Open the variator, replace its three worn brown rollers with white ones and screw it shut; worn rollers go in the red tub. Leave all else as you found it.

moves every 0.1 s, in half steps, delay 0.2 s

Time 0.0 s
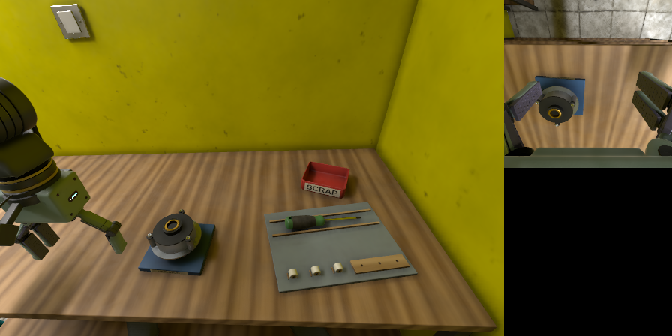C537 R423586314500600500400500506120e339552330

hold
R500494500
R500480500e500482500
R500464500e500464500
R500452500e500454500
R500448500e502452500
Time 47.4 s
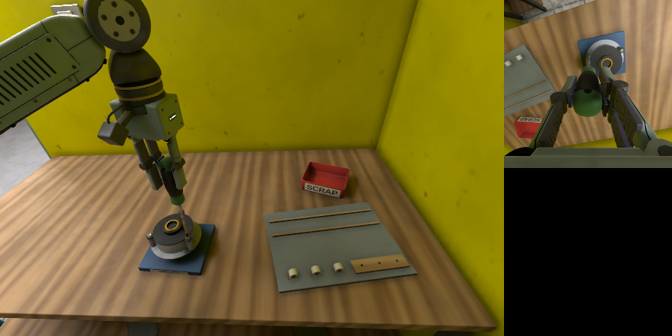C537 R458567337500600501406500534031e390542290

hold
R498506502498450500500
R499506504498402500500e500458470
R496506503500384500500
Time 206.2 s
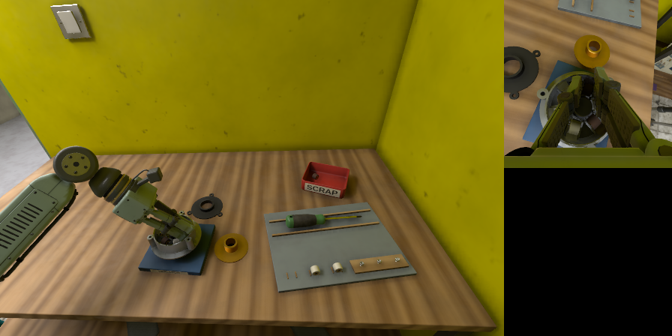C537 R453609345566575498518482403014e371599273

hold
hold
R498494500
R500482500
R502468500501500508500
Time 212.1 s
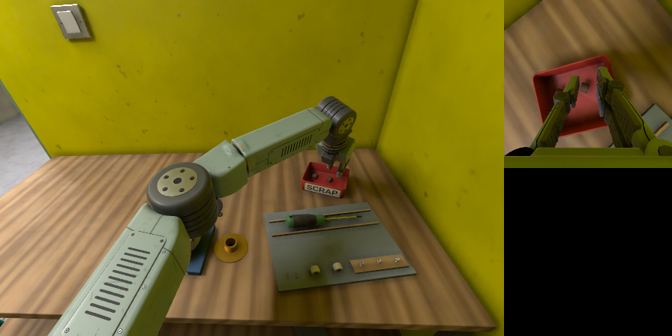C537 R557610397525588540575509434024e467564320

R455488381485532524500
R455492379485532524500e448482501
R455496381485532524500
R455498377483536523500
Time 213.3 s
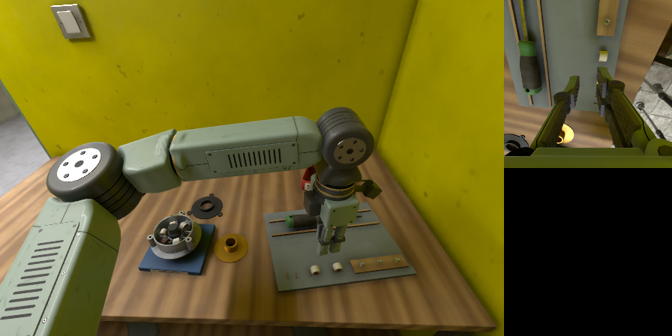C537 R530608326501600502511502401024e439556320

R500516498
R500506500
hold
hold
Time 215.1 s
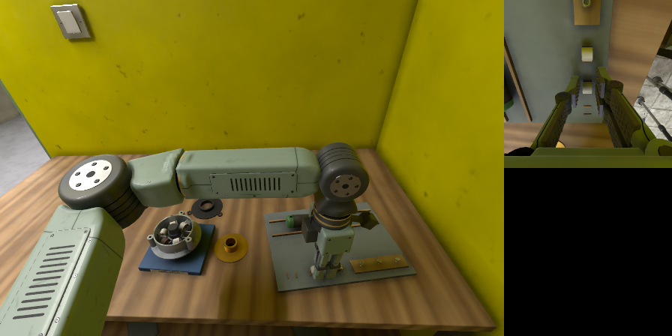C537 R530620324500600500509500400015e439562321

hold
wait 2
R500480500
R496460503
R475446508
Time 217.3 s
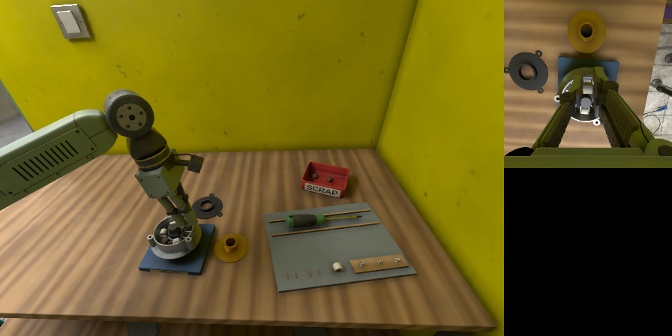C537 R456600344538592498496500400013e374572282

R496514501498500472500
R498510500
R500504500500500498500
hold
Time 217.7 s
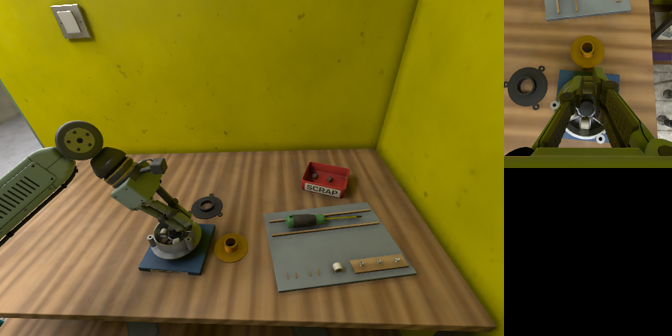C537 R454602344559581497496500400013e371586277

hold
R500512498
R500522498
R500522500
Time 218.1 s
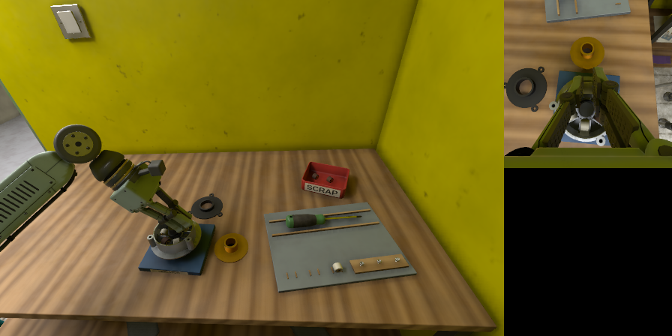C537 R454603344558581497496500400013e371587277

R500516500
R500514500
R500512500
R500508500
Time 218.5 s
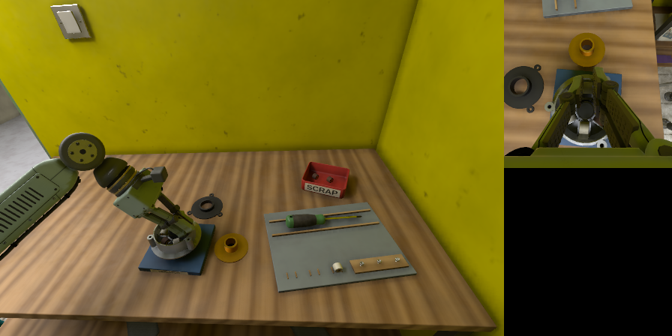C537 R455607344558581497496500400013e370589276

hold
hold
R502502500500500498510
R502502500500500498504
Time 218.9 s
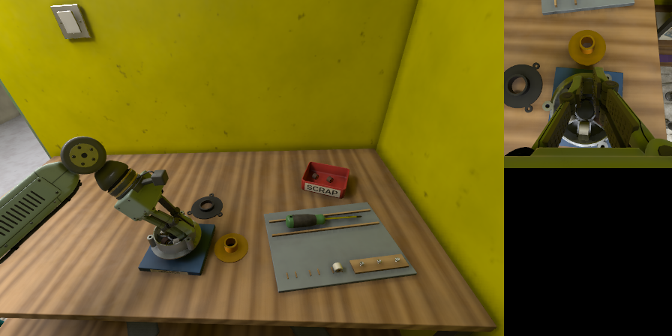C537 R454608344558581498496500400013e370590276

R502502500500500500500
hold
hold
R500500500
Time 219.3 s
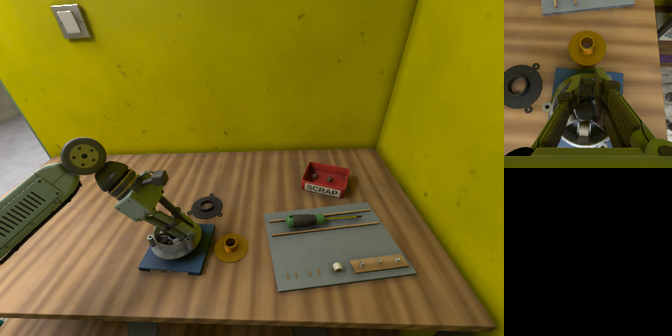C537 R454608344559581498496500400017e370590275

hold
hold
R500490500
R500476500500500502500
R502468500500500512500
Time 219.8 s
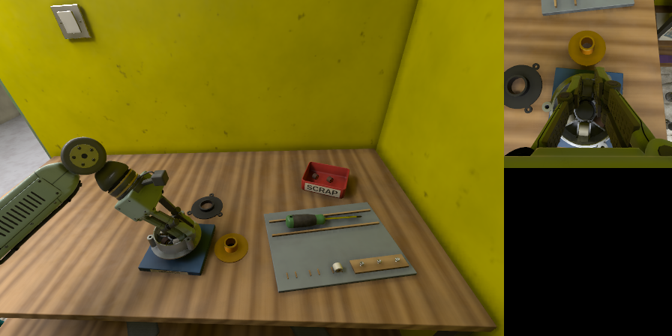C537 R454608344559581498496500400018e370590276

R506466501500500528500
R512472500501500552500
R510478497502496570500
R488482489497474569500
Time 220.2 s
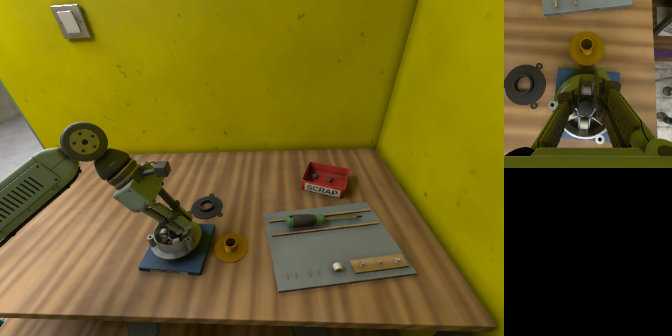C537 R456601344539592498496499400018e374574282

R463484483495450555500
R436490475494430533500
R423498472491420521500
R447512483472442534500
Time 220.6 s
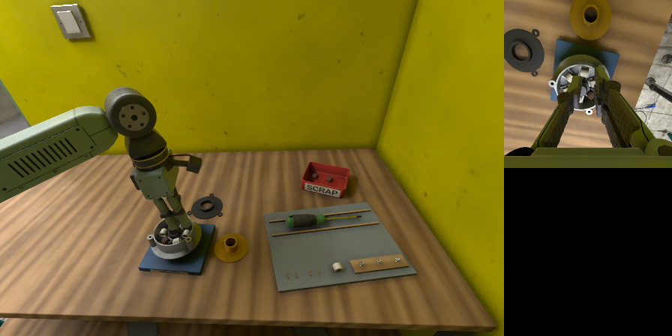C537 R451598341502600500522499402018e380551284

R480520499451474551500
R501520510441494555500
R510516511448502548500e625466590
R509514509461506536500e613454559
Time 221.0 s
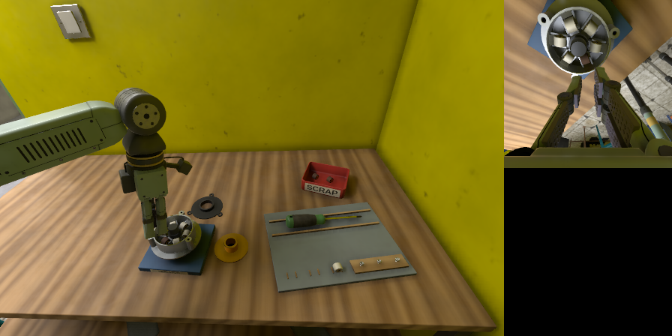C537 R442601339472591468556489418018e394544295

R507514507477504521500e583464533
R503512504489502510500e542484514
hold
hold
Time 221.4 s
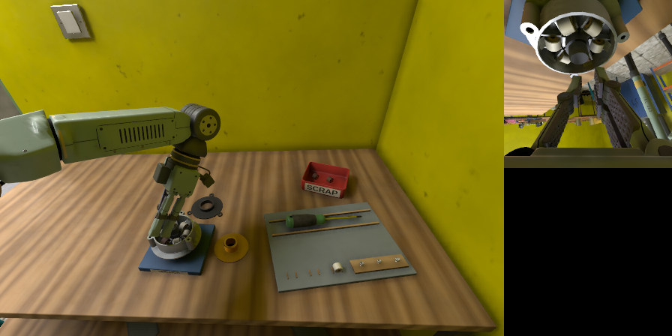C537 R443604340455575452557482420018e412537304

R500500500500500500500
R500500500
hold
R502508500
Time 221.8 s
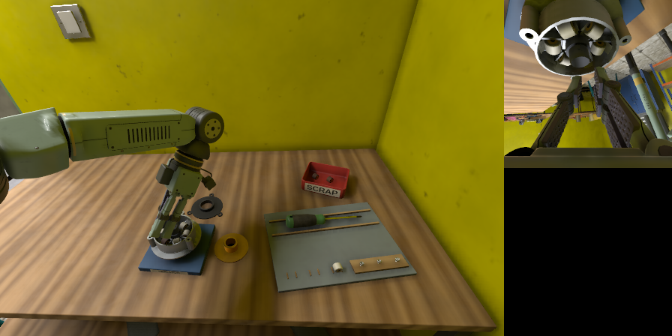C537 R443604340455575452557482420018e412537304

R500518500
R500522500
R500520500
R500518500
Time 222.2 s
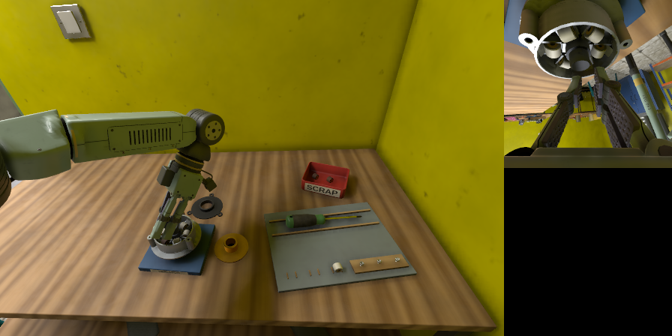C537 R443607340455575451557482420018e412539305

R500516500
R500510500500502500500
hold
hold
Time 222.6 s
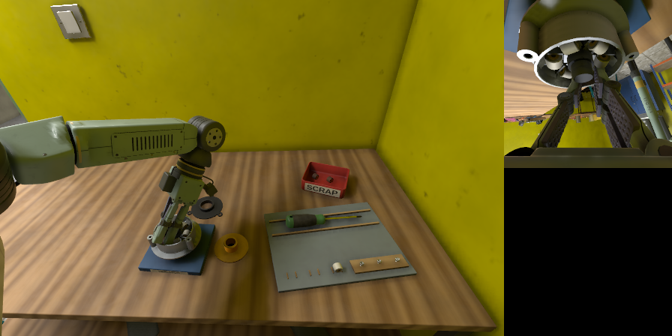C537 R443609340455575452557483420017e412540306

R500506500500500500493
hold
hold
R500506502
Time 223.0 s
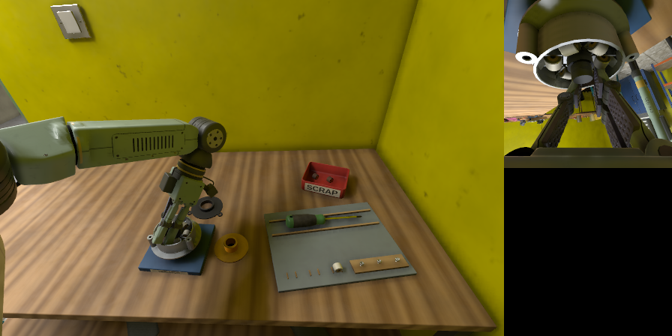C537 R443609340454575452556482419014e412540306

hold
hold
R500494502
R500482502502498498500
R500468500507498495500
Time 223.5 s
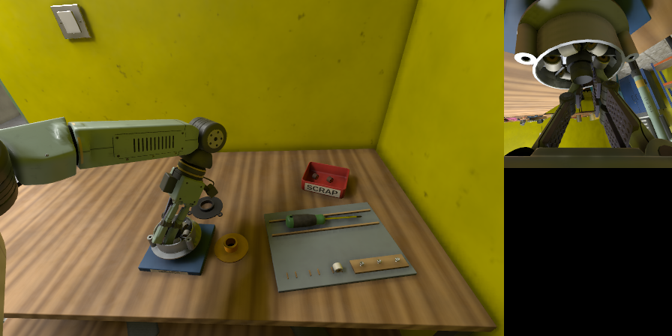C537 R443609340454575452556482419013e412540306

R497464496513498488500
R493468491529498474500e430478443
R490476489547494459500e377510416
R495478491561492445500e354538391
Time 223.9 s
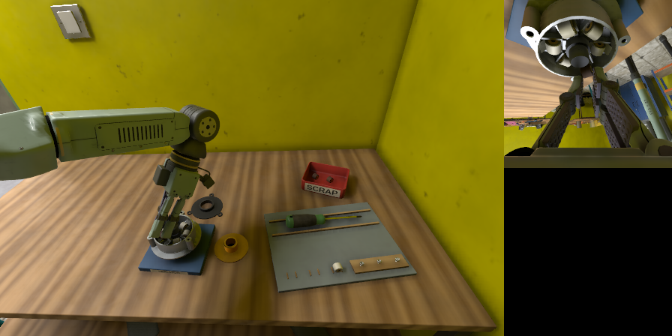C537 R442602339467587465555488418013e404535299

R508476499563492443500e368560391
R550476523549490457500e432548449
R591482548531490476500e503526524
R616494563518492487500e545528575
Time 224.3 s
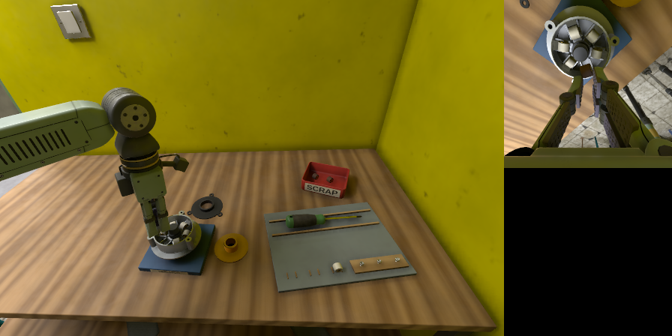C537 R446597340499600500559500419013e380544280

R618496564515492490500e560524583
R616498563515492490500
R618500564515492490500
R620504564515492490500
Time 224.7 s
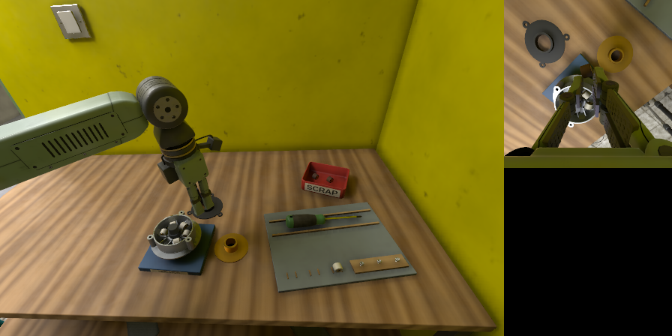C537 R474596355508599513564505423013e392547296

R620506566515492490500
R618508564515492490500
R618510564515492490500
R618512566514492488500
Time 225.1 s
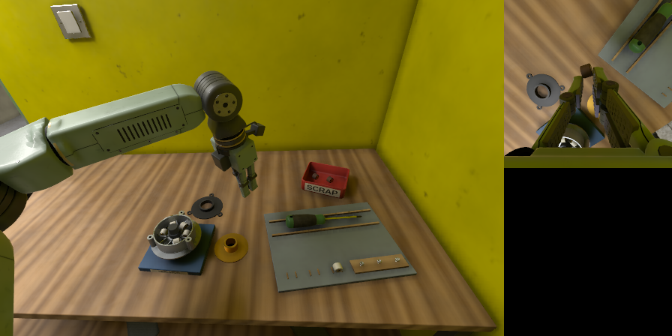C537 R500597369514596523569507428013e411548309

R616514565514492488500
R616518565515494490500
R616520565515494490500
R616522565513492488500
